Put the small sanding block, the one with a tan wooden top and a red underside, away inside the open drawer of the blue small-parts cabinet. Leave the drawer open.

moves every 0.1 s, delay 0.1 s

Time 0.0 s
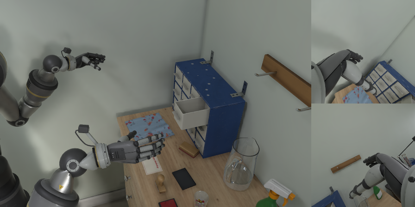C536 R498634390563516576575464445080t513490603i518589604m503590605r489590602l476588586e411685324 L445649518595532497496501400081t513510603i518411604m503411605r489410602l476412586e354698486

hold
Lm500501500
Li498500500m500516499r500509501l500502501
Li496500500m500537488r500536496l502520506
Li496500500m501547468r502554473l505545497
Li497500500m502535463r502544457l506551473
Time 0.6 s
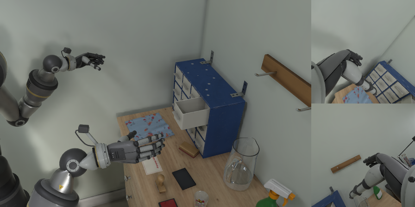C536 R498634389563516576575464445080t513490603i518589604m503590605r489590602l476588586e411685324 L445649518595532497496501400073t513510603i515411604m503439599r489435601l478425591e354698486

Lm501515473r502520462l503532461
Ll501510471
Lm500501495l501500488
Lm500500496r500499496l501500495
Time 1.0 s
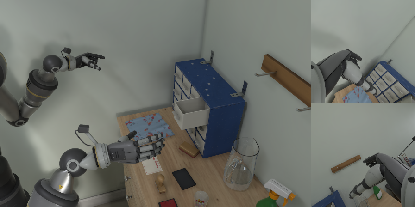C536 R498634389563516576575464445080t513490603i518589604m503590605r489590602l476588586e411685324 L445649518595532497496501400061t513511603i513411604m505463566r491467559l482468554e354698486

R500502500e499506505 L500502500e503504495
R501508500e497518515 L501508500e510512485
R501516500e496528522 L501515500e515520479
R502522501500500501500e497534523 L502522501500500501500e528528462
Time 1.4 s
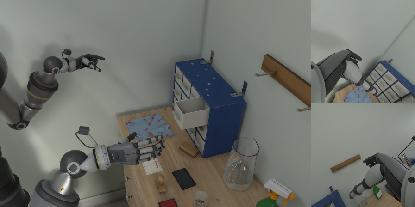C536 R498637389563516576575465445080t513490603i518589604m503590605r489590602l476588586e410689327 L445651518595532497496501400061t513511603i513411604m505463562r492466556l482468550e355700483

R502527501e496536523 L504533502499500502500e529530455
R502530500500500501500e494535521 L507544501498500504500e514527469
R501526500e496531516 L507543502499500505500e502524490
R500522501e500528512 L506539503499500505500e499523499
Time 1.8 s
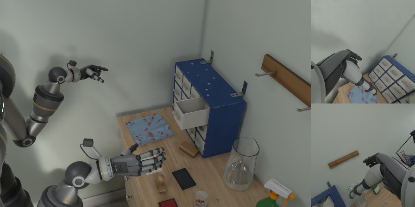C536 R499649390563517576576466445080t513490603i518589604m503590605r489590602l476588586e408704336 L447667519593536496496499400061t513511603i513411604m505463562r492466556l482468550e364712468

R501521501e501527511 L506539502498500505500e499523500
R503526500499500501500e501526509 L507541502498500505500e499523500
R506533502499500503500e501525505 L506541502498500505500e499523500
R509542504498500505500e500524502 L506544502498500506500e498523500
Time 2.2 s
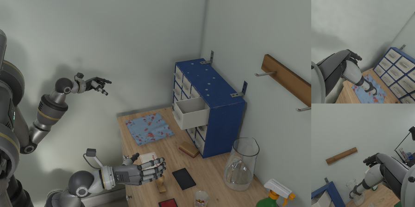C536 R500658390563518576576466445080t513490603i518589604m503590605r489590602l476588586e407715341 L450682520591542495496497400061t513511603i513411604m505463562r492466556l482468550e363722468

R511547504498500506500e499523501 L506546502498500507500e498522499
R511547503498500507500e499522500 L506545502498500507500e498522499
R510543503498500506500e501521499 L504541501498500506500e499521500
R509544503498500506500e501521499 L504542501498500506500e498521500
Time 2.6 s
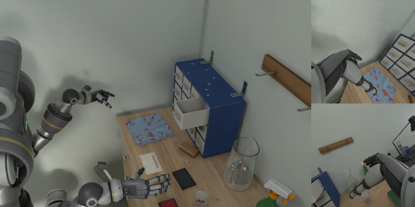C536 R505679392561527575579472446080t513490603i518589604m503590605r489590602l476588586e407726342 L452704521586551494497493400061t513511603i513411604m505463562r492466556l482468550e363731468

R508541502498500506500e502521498 L503539501498500506500e499521502
R506530501499500505500e505518498 L502529501499500505500e501518504
R503514501e504509498 L501513500e501510503
Re501502500
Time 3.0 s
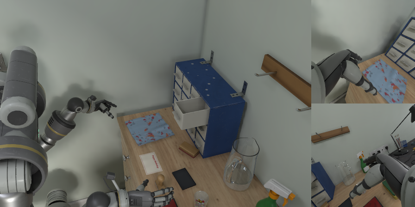C536 R508695392558533574581477446080t513490603i518589604m503590605r489590602l476588586e408734341 L453719521581557492497490401061t513511603i513411604m505463562r492466556l482468550e362740468

hold
hold
hold
L505502499500501501500t500499500i500501500e501500506
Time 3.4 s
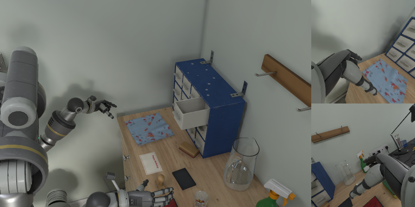C536 R507694392558533574581477447080t513490603i518589604m503590605r489590602l476588586e408735341 L453718521582557493497491400061t513511603i513411604m505463562r492466556l482468550e362740469

L512503496501503502500t500496501i500504501e502499515
R500501500 L524505493502507504500t500495501i500505501e504498530
L534507490503510505500t500493501i500507501e510496541
L543508487504513506500t500492502i500508502e522496538
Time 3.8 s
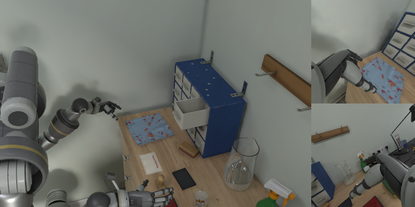C536 R507695392558533574581477447080t513490603i518589604m503590605r489590602l476588586e408735341 L461720519579561488491492401055t513506604i513416605m505463562r492466556l482468550e363740475

L550509485505515507500t500479502i500521502m501500498r500500498l500500498e535496529
L553509484506516508500t500498500i500501500m501500500r500500499l500500499e542495522
L553510484506516508500t500491500i500509500m500501500e543493519
L553510483505515508500t501479497i502521496m500500498r500499498l500499498e544490516
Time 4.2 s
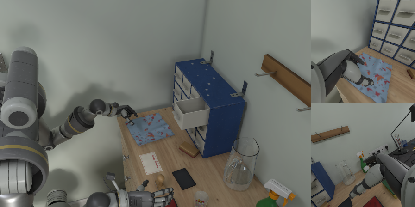C536 R507695392558533574581477446080t513490603i518589604m503590605r489590602l476588586e408735341 L479723513569569478473497404033t513493606i513430607m505463561r492466554l482467549e377738489

L553509483505515508500t500504499i500496499m500500501r500500501l500500501
L553509483505516508500t499513499i499485499
L553509484505516508500
L553509484505516507500t500509499
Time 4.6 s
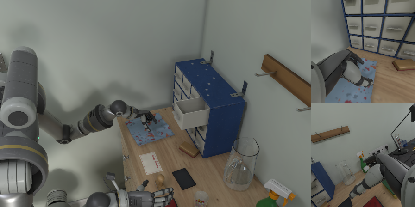C536 R507695392558533574581477446080t513490603i518589604m503590605r489590602l476588586e408735341 L501728506554578470452500412034t513492605i513429606m505463562r492466555l482467550e396733495

L552509483505515507500
L547509484504512505500e541477502
L540508486502508504500e533477506
L527506491501504502500e522483503
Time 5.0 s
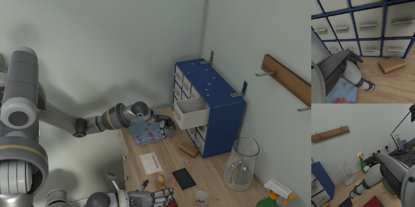C536 R508695392558533574581477446080t513490603i518589604m503590605r489590602l476588586e408735341 L525732498538586466433500426047t513501605i512421606m506463563r492466555l482467550e415724496

L517503494e513491498
hold
L502501499
hold
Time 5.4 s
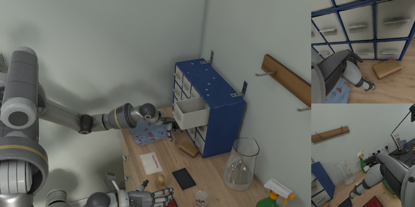C536 R507695392558533574581477447080t513490603i518589604m503590605r489590602l476588586e408735341 L531734496536587466432499427047t513501604i512421606m506463563r492466555l482467550e422719497

L500500500
Lt500498500i500501500
L503502497i500502500
L507505494t500488501i501511501m500500499r500500499l500500499e504496501
L513508488500499500500t500499500i501500500m499500500r500499500l501500500e508491503
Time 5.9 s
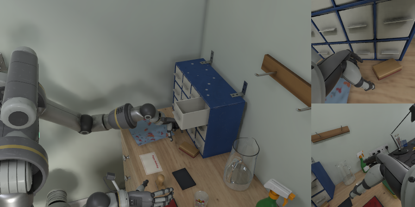C536 R507695392558533574581477447080t513490603i518589604m503590605r489590602l476588586e408735341 L531734496536587465432499427045t513500604i512422606m506463563r492466555l482467550e423719496

L517510484t500498500i500501500r500499500e513488502
L519512481500499499500t501484499i501515499m500500499r500500499l500500499e515490493
L520512481t500501500i500499500m501500500r500501500l500499500e516492485
L516510483t500496500i500504500
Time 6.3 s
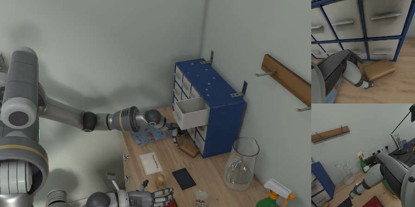C536 R507695392558533574581477447080t513490603i518589604m503590605r489590602l476588586e408735341 L538738489537586466433500426034t513493605i513429606m505463562r492466555l482467550e428714496

L512508488t499509499i499490499m500500501r500500501l500500501
L509505492
L506503493
L503502496
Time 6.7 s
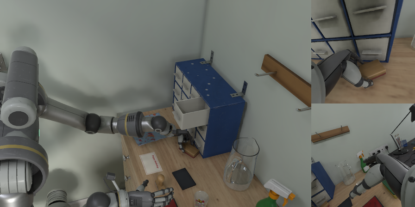C536 R507695393558533574581477447080t513490603i518589604m503590605r489590602l476588586e408735341 L544742484537586466433500426037t512494604i513426605m505463563r492466555l482467550e433712490

hold
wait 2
Lt500494500i500504500
Lt500491500i500508500
Lt500488500i500510500
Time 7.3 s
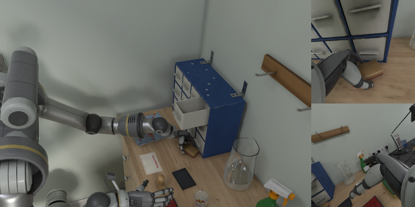C536 R507695392558533574581477447080t513490603i518589604m503590605r489590602l476588586e408735341 L545742483537586466433500426039t512495604i512425605m505463563r492466556l482467550e433712489

Lt500490500i500511500
Lt500499500i500503500
Lt501491499i501510499m500500498r500500498l500500498
Lt502482497i502518497m500500497l501500498
Lt502479496i503521496r500500497
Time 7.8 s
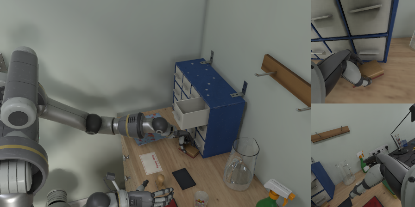C536 R507695392558533574581477447080t513490603i518589604m503590605r489590602l476588586e408735341 L545742483537586466433500426026t512487604i512433605m505463562r492466555l482467549e433712489

L498498499t502476495i503523495m500500497l501500498
L494494498i502523494r500500498
L487487496500501500500m500500497r500500498l500500498
L479479494499502499500t502477494r500500498l500500498e486508513
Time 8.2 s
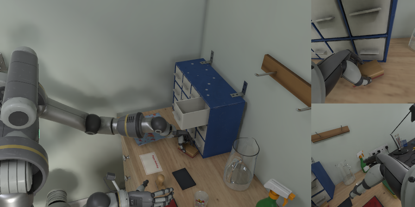C536 R508695392558533574581477447080t513490603i518589604m503590605r489590602l476588586e408735341 L543740482537586466433500426025t512486605i513434605m505463558r492466552l483467547e433712490

L472471492497501500500e483506522
L466465489496498501500t502476494m500500498r500500498l500500498e484505521
L464462487497496501500e487505514
L465458487497495501500e492503507
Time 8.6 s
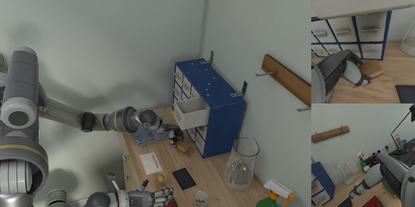C536 R508695393558533574581477447080t513490603i518589604m503590605r489590602l476588586e408735341 L530727478538585463433497426025t512486605i512434605m505463556r492467550l482467545e426716497

L467456488497494502500t502477494m500500498r500499498l500499499e499499502
L469454488497494503500e506495499
L471453488498493503500e512491497
L473451488498491503500e518482501
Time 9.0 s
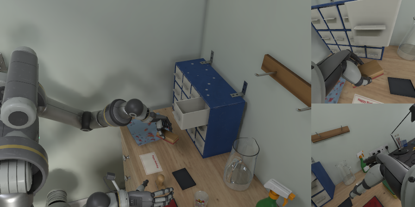C536 R507695393558533574581477447080t513490603i518589604m503590605r489590602l476588586e408735341 L516708473539584463440493420025t512486604i512434605m505463554r492466548l482466544e425716499

L478454490499491503500e522475504
L485461493501492503500m500499499r499499499l500499499e523471506
L491466494501493503500e522460517
L495465494501494503500e520433538
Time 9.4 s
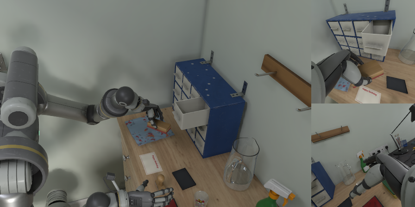C536 R507695392558533574581477447080t513490603i518589604m503590605r489590602l476588586e408735341 L508691469540586468451491413025t512486604i512434605m505463553r492465547l482465543e433707500

L499459497502491504500e520409542
L504455501503488505500e518402526
L517455503504487505500e516414503
L529458506505486505500t501477495r500499500e516429485
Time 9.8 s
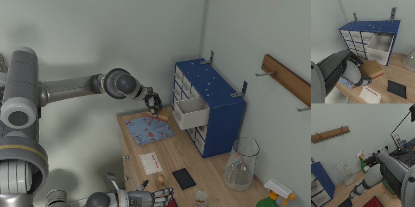C536 R507695392558533574581477446080t513490603i518589604m503590605r489590602l476588586e408735341 L509673468540589478465492407025t512486604i512434605m505462553r491465547l482465543e441673514

L540467509505485504500e517441473
L549479511505485504500e516449464
L548489512505488503500e514462460
L542494510504491502500e513478459
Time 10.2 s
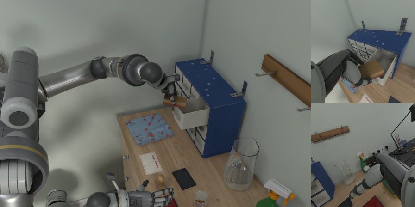C536 R508695393558533574581477446080t513490603i518589604m503590605r489590602l476588586e408735341 L527661473536593493486497401026t512486604i512435605m505462553r491464547l482465543e448646503

L531499508502495501500t501476494
L521503505501498500500
L510502503
hold
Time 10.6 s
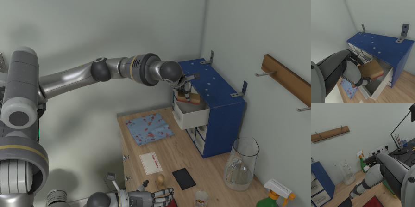C536 R508695393558533574581477447080t513490603i518589604m503590605r489590602l476588586e408735341 L538661477535594498494500400025t511486604i512435605m505462553r491464547l482465543e452640490

L500500500
hold
L501501500
L502502500500500501500
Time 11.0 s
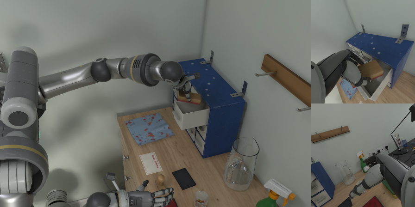C536 R508695392558533574581477447080t513490603i518589604m503590605r489590602l476588586e408735341 L539661477536593498493500400025t511486604i512435605m505462553r491464547l482465543e452640489

L504505501500500503500
L508511503501500506500
L510516504501500508500
L509518503501500507500e505500477
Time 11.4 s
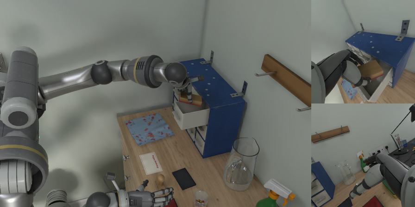C536 R507695393558533574581477447080t513490603i518589604m503590605r489590602l476588586e408735341 L541664478530595498493500400025t511486604i512435605m505462553r491464547l482465543e454641485

L507517503500500506500
L506516503500500503500
L506520501
L505521501
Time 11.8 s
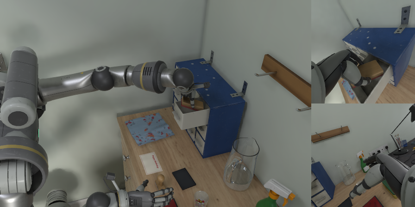C536 R507695392558533574581477447080t513490603i518589604m503590605r489590602l476588586e408735341 L543671479523597498493500400025t511486604i512435605m505462553r491464547l482465543e456642477

L505520502
L504520502
L503521501
L502519501
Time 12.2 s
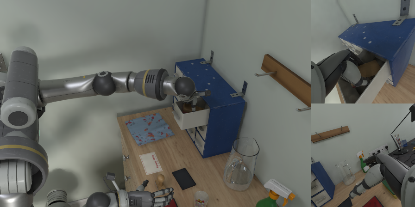C536 R507695392558533574581477447080t513490603i518589604m503590605r489590602l476588586e408735341 L545681479523597499493500400025t511486604i512435605m505462553r491464547l482465543e457647475

L501517501
L501514500
L501513500
L500510500
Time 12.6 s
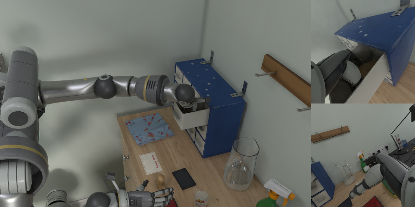C536 R507695392558533574581477447080t513490603i518589604m503590605r489590602l476588586e408735341 L546688479523597499493500400025t511486604i512435605m505462553r491464547l482465543e457652476

L500509500
L500507500
hold
L500503500500500501500
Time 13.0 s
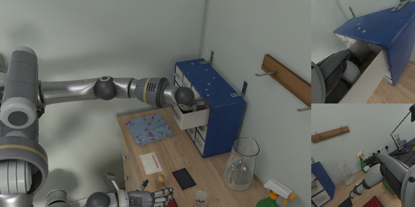C536 R507695392558533574581477447080t513490603i518589604m503590605r489590602l476588586e408735341 L546691480523597499493500400025t511486604i512434605m505462553r491464547l482465543e457653476

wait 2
Lt502480495i503520496
Lt500492499i501508499
Lt499500500i499500500
Lt500501500i500499500
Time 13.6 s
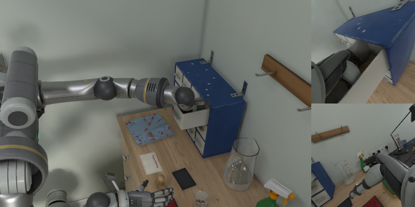C536 R507695392558533574581477447080t513490603i518589604m503590605r489590602l476588586e408735341 L546691480523597499493500400026t512486604i513434605m505462553r491464547l482465543e457654476

Li500499500
Lt500501500
Lt500502500i500498500
Lt500504500i500497500
L500499500
